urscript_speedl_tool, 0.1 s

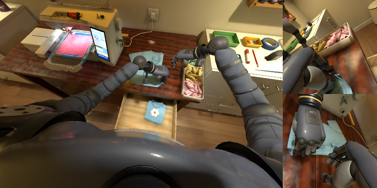R 221 474 400, 0 100 0, -79 0 61, 26, tips 15 26 124, 21 67 126, 4 67 125, -13 67 122, -28 69 109. L 147 545 348, 28 96 1, -96 28 -4, 0, tips 13 -40 124, 22 -50 126, 2 -48 124, -12 -47 122, -28 -49 109. Base. Camera 802, 0 91 42, 100 0 0

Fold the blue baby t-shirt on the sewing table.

speedl(in_tool([0.000, 0.000, 0.000, 0.00, 0.00, 0.00]), a=5) # right
rq_move(187) # right
set_thumb([0.000, 0.000, 0.000]) # right
set_index([0.000, 0.000, 0.000]) # right
set_middle([0.000, 0.000, 0.000]) # right
set_ring([0.000, 0.000, 0.000]) # right
set_little([0.000, 0.000, 0.000]) # right
speedl(in_tool([0.003, 0.047, -0.036, 0.54, 0.02, -0.01]), a=5) # left
rq_move(254) # left
set_thumb([0.000, 0.000, 0.000]) # left
set_index([0.000, 0.000, 0.000]) # left
set_middle([0.000, 0.000, 0.000]) # left
set_ring([0.000, 0.000, 0.000]) # left
set_little([0.000, 0.000, 0.000]) # left
set_base([0.000, 0.000, 0.00])
